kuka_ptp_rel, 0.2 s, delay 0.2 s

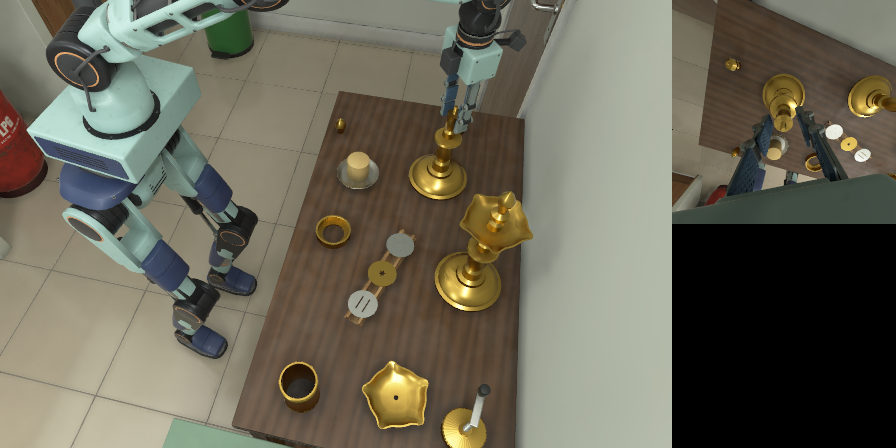R joints -10 58 26 51 -22 75 -12, 649 239 209, 1 1 -100, 68 -74 0, 42. Torso joints 406. Base. Camera 676 -526 932, -19 51 -84, 94 34 -1

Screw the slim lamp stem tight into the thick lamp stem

PTP_REL {A1 1.35, A2 0.55, A3 3.57, A4 0.42, A5 -3.40, A6 0.19, A7 -21.47}
